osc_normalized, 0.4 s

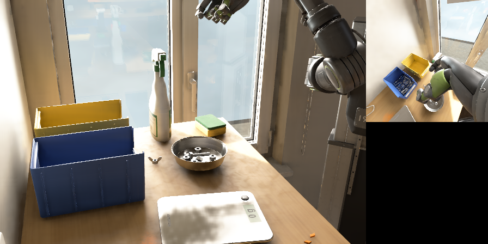R 341 -397 381, 75 -15 -65, -42 -87 -27, 38, tips 17 11 109, 19 81 98, 7 50 71, -12 46 64, -26 44 58. Camera 1200 -2 530, -81 -43 -40, -47 88 0

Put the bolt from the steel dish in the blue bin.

[0.017, 0.005, -0.101, 0.196, 0.062, -0.426, 0.58, 0.011, 0.077, -0.033, 0.010, -0.052, -0.002, 0.000, 0.000, 0.000, 0.000, 0.000, 0.000, 0.000, 0.000, 0.000]
